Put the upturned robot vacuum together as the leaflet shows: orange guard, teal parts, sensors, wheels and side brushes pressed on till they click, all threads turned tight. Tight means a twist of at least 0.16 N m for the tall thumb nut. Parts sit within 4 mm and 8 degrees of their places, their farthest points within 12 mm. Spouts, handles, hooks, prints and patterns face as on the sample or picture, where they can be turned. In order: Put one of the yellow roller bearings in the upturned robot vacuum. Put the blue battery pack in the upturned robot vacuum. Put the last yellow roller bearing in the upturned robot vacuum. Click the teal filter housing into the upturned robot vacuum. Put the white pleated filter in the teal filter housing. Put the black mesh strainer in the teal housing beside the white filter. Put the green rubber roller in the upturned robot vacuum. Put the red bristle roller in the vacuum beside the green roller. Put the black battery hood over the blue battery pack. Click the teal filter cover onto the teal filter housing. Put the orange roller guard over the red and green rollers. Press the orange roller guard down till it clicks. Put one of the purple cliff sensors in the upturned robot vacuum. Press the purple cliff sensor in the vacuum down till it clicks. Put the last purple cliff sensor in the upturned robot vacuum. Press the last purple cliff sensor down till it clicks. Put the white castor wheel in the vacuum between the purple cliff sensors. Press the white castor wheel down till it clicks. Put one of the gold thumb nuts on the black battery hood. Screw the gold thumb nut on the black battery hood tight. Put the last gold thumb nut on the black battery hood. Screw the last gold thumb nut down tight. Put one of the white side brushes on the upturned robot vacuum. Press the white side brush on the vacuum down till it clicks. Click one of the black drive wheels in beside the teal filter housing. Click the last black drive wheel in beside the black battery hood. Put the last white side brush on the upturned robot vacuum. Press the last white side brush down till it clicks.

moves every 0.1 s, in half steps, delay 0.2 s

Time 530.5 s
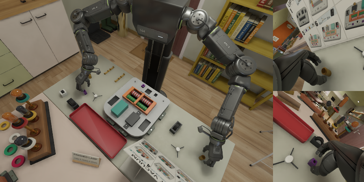C555 R422684383501600500429501430036t512515604i520564605m505564605r492534555l482532550e416616469 L597687283500600500507500600040t512487604i520434606m505434606r492467556l482467550e629612368

hold
hold
hold
hold
hold
R500514502498502500500t500503500i500498500m500498500
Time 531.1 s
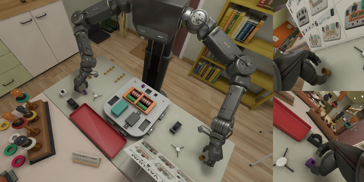C555 R419687383500600500425500433036t512515604i520564605m505564605r492534555l482532550e416618468 L597687283500600500507500600040t512487604i520434606m505434606r492467556l482467550e629612368

R502528502t500505500i500495500m500496500
R502532502m500496500
R500526502t500504500i500496500m500496500
R500514502t500504500i500496500m500496500
R500506502i500496500m500496500
Rt500504500i500496500m500496500
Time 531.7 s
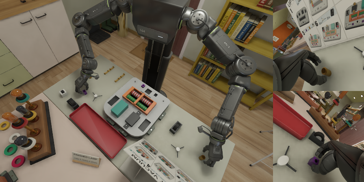C555 R420691383500600500425500434027t513520604i520559605m505560605r492534555l482532550e417620467 L597687283500600500507500600040t512487604i520434606m505434606r492467556l482467550e629612368

Rt500504500i500496500m500496500
Ri500496500m500496500
Rt500504500i500496500m500496500
Rt500499500i499500500m500496500
R500498502t500505499i499499500m500499500
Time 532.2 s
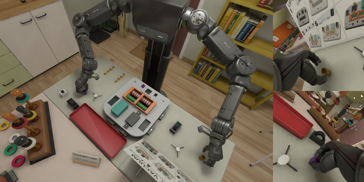C555 R420692383500600500425499434017t513525604i520553605m505554605r492534555l482532550e418621467 L597687283500600500507500600040t512487604i520434606m505434606r492467556l482467550e629612368

R500490502t501510497i499496499m500498499r500500498l500501498
R506480501500498500500t501515495i499494498m500496497l500500498
R522464501500490500500t501513496i499493498m500495497r500500498l501500498
R544454500500480500500t501513496i499492497m500493497r499500498l501500498
R572448499500470500500r499500498e492480499
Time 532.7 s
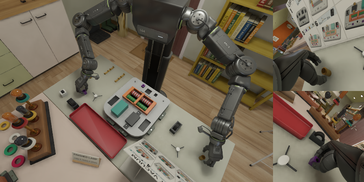C555 R420691382500600500425500434014t513526604i520553606m505553605r492534554l482533548e417620467 L597687283500600500507500600040t512487604i520434606m505434606r492467556l482467550e629612368

R595448498500462498500r500500498l500500498
R612454495500454498500i499493498r500500498l500500498
R618462495500450498500
R622466494500450500500r500500498l500500498
R622466494500450500500
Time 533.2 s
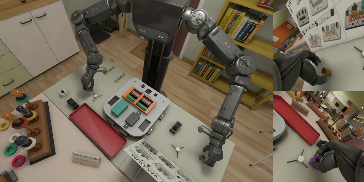C555 R435681382500600500441500419013t513527604i520552605m506553605r492534551l482533546e416617467 L597687283500600500507500600040t512487604i520434606m505434606r492467556l482467550e629612368

R623468496500450500500e506504457
R623468496500448498500r500501498l500501499
R621468496500448498500
R621468496500450498500
R621468496500450498500
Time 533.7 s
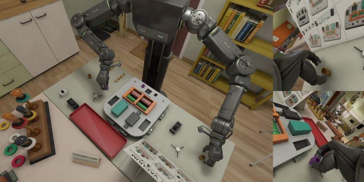C555 R462674380499600499475499403013t513527604i520552605m506553605r492534549l482533544e418619460 L597687283500600500507500600040t512487604i520434606m505434606r492467556l482467550e629612368

R623470496500450498500
R623476496500448500500e532506421
R625482496500448500500e537504416
R625486496500448500500
R625486496500448498500
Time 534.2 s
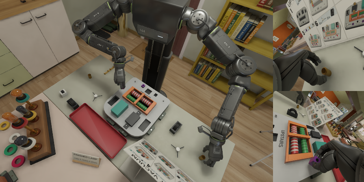C555 R488667379500600500513500401013t513527604i520552605m506553605r492535548l482534543e423621446 L597687283500600500507500600040t512487604i520434606m505434606r492467556l482467550e629612368

R623488496500448498500
R623492496500448498500
R619508497500450498500
R613524497500454498500e570508434
R600540497500460498500
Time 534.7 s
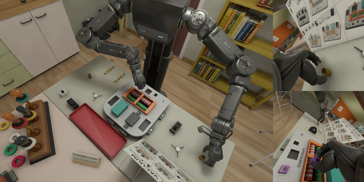C555 R516665377500600500550500414013t513527604i520552605m506553605r492535548l482534543e434622428 L597687283500600500507500600040t512487604i520434606m505434606r492467556l482467550e629612368

R584548497500466498500
R564550500500472498500
R546544500500480498500
R527534503500488500500
R512522502
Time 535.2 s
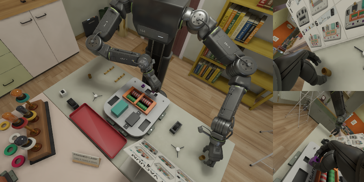C555 R537673376500600500574500432013t513527604i520552605m506553605r492535548l482534543e448625417 L597687283500600500507500600040t512487604i520434606m505434606r492467556l482467550e629612368

R502512502
Rt502513496r500501499l500501500
hold
hold
hold
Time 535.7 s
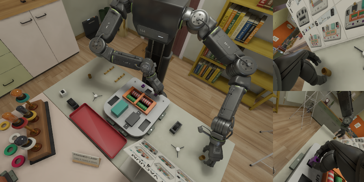C555 R540678376500600501577500436013t513527604i520552605m506553605r492535547l482534543e452627416 L597687283500600500507500600040t512487604i520434606m505434606r492467556l482467550e629612368

R499500504497500496500
R499502504497502494500
R499506504
R499510504
R499512504
